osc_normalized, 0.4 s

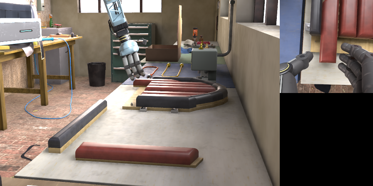R 271 884 83, 37 6 -93, 22 -97 2, 68, tips 0 -47 176, 30 45 178, 0 45 178, -30 45 178. Camera 1006 -845 394, -38 90 -22, 92 39 0

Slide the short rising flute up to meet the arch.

[-0.145, 0.072, 0.045, 0.119, -0.436, 0.005, 0.10, 0.000, 0.000, 0.000, 0.000, 0.000, 0.000, 0.000, 0.000, 0.000, 0.000, 0.000, 0.000]
